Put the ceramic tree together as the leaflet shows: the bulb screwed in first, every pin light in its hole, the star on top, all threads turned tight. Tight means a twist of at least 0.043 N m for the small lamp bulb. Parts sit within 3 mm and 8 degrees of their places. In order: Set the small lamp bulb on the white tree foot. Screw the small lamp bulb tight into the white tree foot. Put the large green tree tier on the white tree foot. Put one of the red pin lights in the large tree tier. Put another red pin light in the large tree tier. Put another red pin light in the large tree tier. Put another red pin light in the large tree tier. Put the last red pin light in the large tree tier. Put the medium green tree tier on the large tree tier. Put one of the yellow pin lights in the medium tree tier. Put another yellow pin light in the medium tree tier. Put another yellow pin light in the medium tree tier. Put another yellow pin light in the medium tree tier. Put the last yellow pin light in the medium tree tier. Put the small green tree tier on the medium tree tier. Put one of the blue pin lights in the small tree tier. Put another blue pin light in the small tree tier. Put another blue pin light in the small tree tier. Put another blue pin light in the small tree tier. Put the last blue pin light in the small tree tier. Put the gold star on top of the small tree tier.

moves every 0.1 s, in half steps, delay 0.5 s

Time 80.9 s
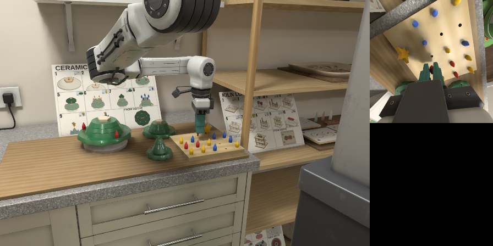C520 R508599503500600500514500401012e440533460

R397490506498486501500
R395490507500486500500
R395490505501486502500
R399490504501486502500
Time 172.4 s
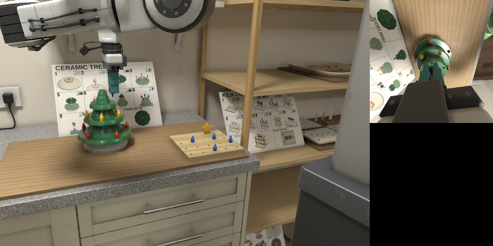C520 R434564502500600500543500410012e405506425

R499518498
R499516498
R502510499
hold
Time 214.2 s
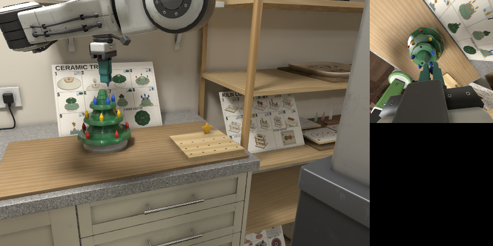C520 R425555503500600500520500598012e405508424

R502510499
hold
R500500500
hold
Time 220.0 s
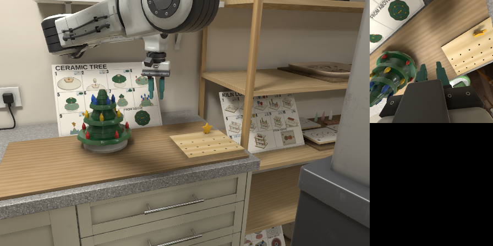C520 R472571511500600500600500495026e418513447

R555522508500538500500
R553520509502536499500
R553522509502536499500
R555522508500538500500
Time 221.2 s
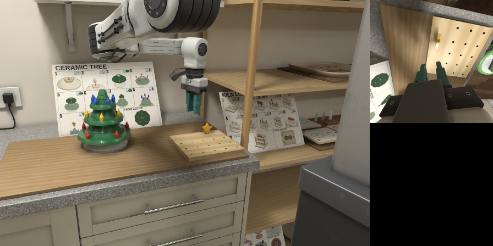C520 R506586517500600500564500423026e440518467

R509514502
R500506500
R500502500
hold
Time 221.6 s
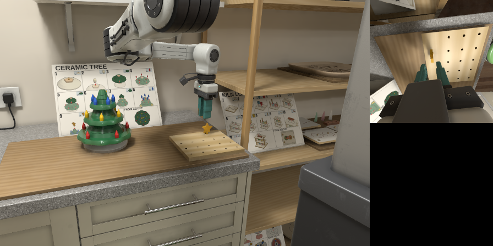C520 R517591519500600500542500409026e449520472

hold
R500520500e502504499
R501540502e508516498
R500548500e510522497
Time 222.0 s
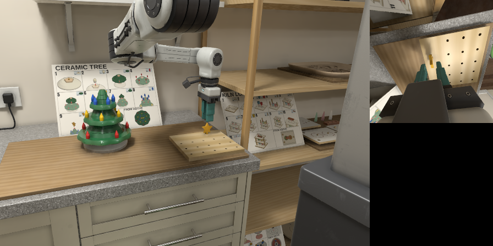C520 R519593519500600500537500407026e452522473

R500542500500500500497e507520496
R502526499
R500512500
hold
R499500498500500500497
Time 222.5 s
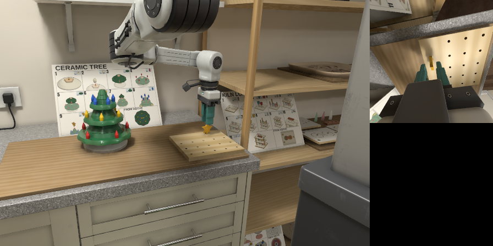C520 R519598520500600500537500407026e453523473

hold
R500498500500500500497
hold
R500500500500500500497
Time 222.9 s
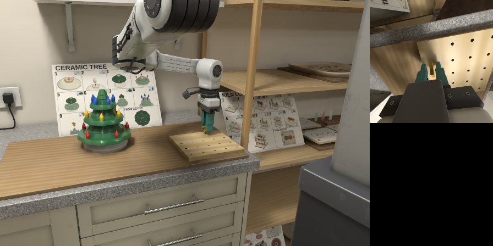C520 R519604520500600500537500407023e454526472

hold
R502500499500500500497
hold
R500498500500500500497
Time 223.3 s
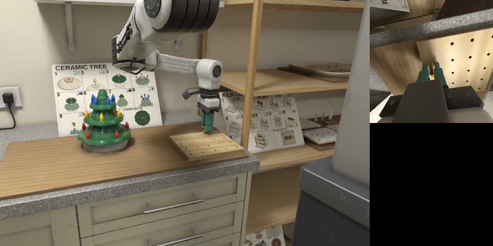C520 R519604519500600500537500407017e454526472

hold
R500498500500500500497
hold
hold
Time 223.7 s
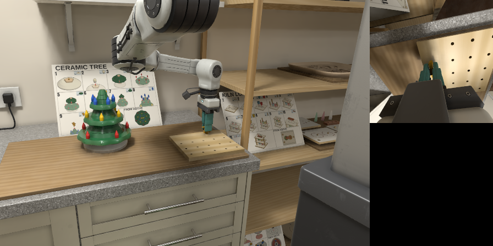C520 R519604520500600500537500407011e454526472

hold
hold
R499482498
R496464499
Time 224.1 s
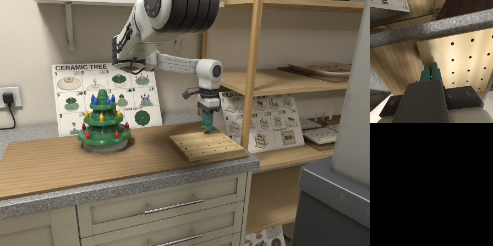C520 R519604520500600500537500407008e454526472

R479456498500498500500
R456456494500494500500
R431450487500492500500e436468474
R414444484500490500500
R401442482500488500500
R400442480500488500500
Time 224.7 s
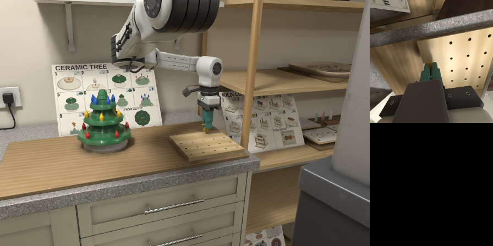C520 R519601519500600500537500407008e453525473

R399444478498488501500e430466448
R402444480498488501500e433464445
R399446478500488500500e435466438
R399446476500488500500e441468436
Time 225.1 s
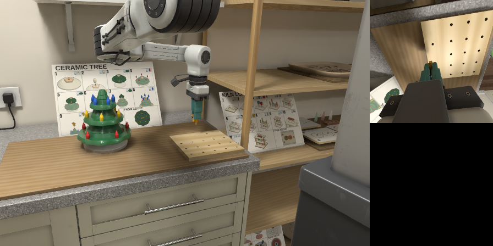C520 R505590517500600500542500409008e441519467

R398448474498488501500e447470437
R400448474498488501500e451468435
R400448474500488500500e454466432
R400446474500488500500
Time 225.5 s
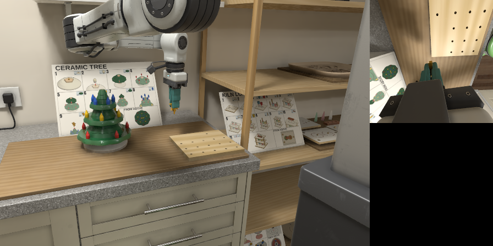C520 R484578513500600500550500413008e425512456

R402446473500488500500
R402448473498490501500
R405446475498490501500
R411450475500490500500e483498451
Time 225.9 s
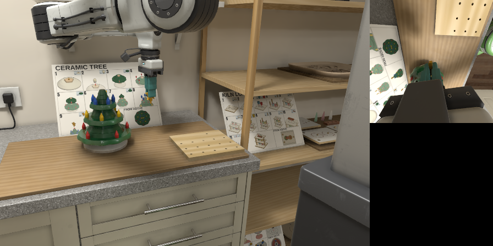C520 R463567508500600500557500418008e413505442

R431464479500492500500e488516462
R454480487500494500500e492512475
R477494494e497502489
R491500498e499500498
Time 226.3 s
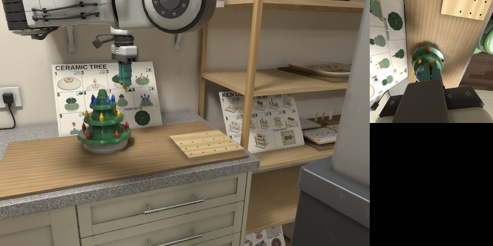C520 R442556502500600500564500423008e406499428

Re501502502
R500504500
hold
hold
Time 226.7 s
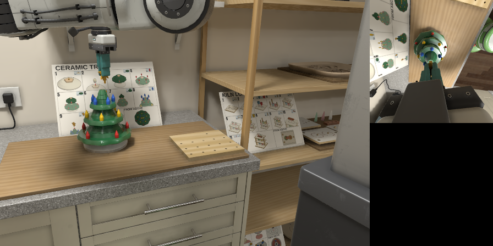C520 R427548498501600500568500427008e403500420

hold
R499510498
R498520494
R499522496
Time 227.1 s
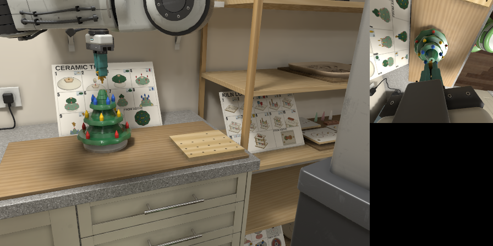C520 R426548498501600500569500427008e403500419

R499518498
R500518500
R500518500
R500516500
R502514499
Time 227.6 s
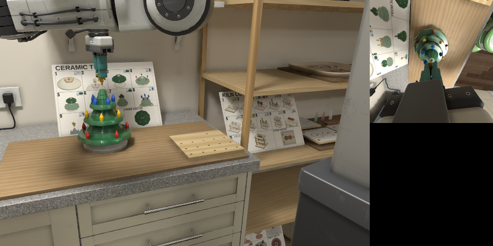C520 R426550498500600500569500427008e403502419

hold
R500502500
R500500500
hold
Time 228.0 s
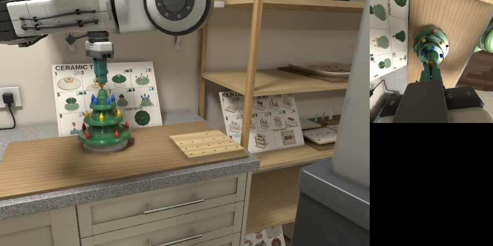C520 R425555497500600500569500427008e403504418

hold
R500500500501500502516
hold
hold
hold
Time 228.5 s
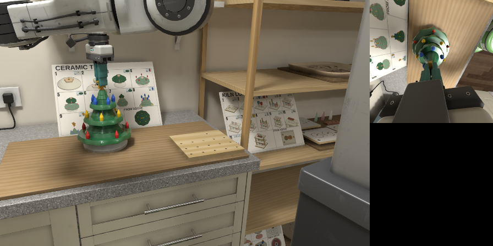C520 R425556497500600500569500427008e403505418

hold
hold
hold
hold
R500480500
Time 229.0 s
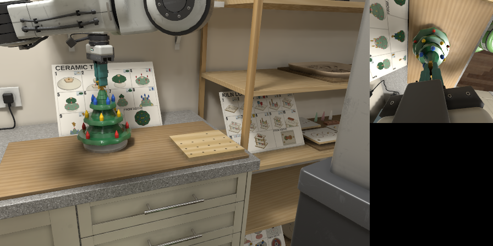C520 R425556497500600500569501427014e403505418

R502460499
R502450499
R501454498
R504462484e497492490
R510472465498500499526e496510478
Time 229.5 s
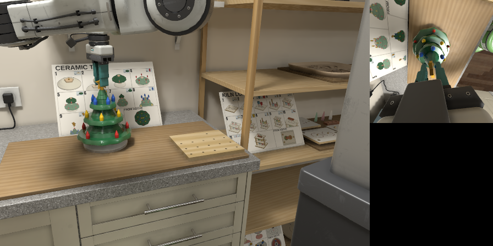C520 R425556497500600500569500427024e403505418

R521478444e493516464
R530480426500500500500e491512448
R535484414e490506438
R537492409e490506432
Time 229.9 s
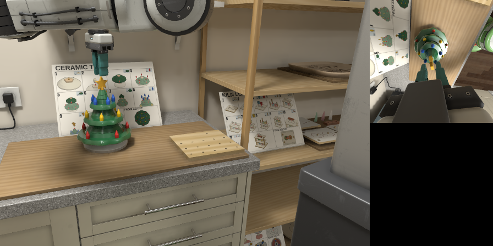C520 R426548497500600501569501427024e403501419

R538500411
R535502416
R526504436
R516508456e500494465
